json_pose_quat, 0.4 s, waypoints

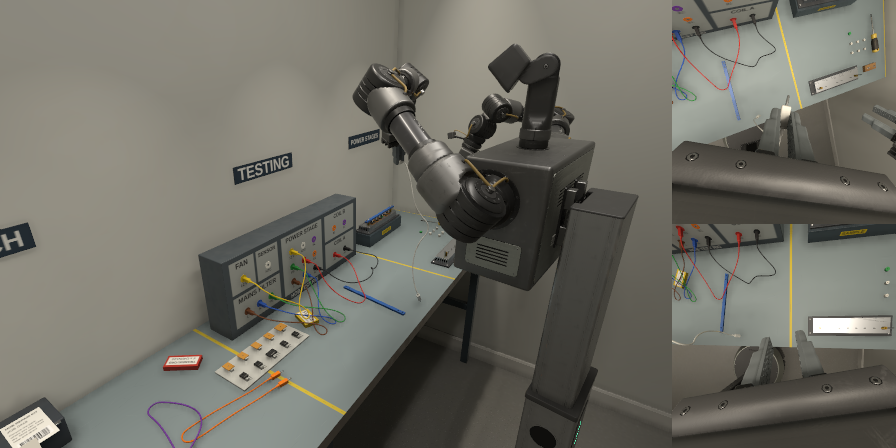R 435 -396 410, 38 20 -91, 34 -94 -6, 30. L 512 -145 511, 18 -29 -94, -37 -91 21, 11. Base. Camera -231 964 807, 64 -68 -37, -73 -68 -2
{"right": {"position": [0.435, -0.396, 0.410], "rotation": [0.068, -0.963, -0.161, -0.207], "gripper": 0.030}, "left": {"position": [0.512, -0.145, 0.511], "rotation": [0.129, 0.969, -0.175, 0.117], "gripper": 0.011}, "base": [0.000, 0.000, 0.000]}

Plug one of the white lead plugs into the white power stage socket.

{"left": {"position": [0.523, -0.050, 0.399], "rotation": [0.133, 0.975, -0.166, 0.067], "gripper": 0.000}}
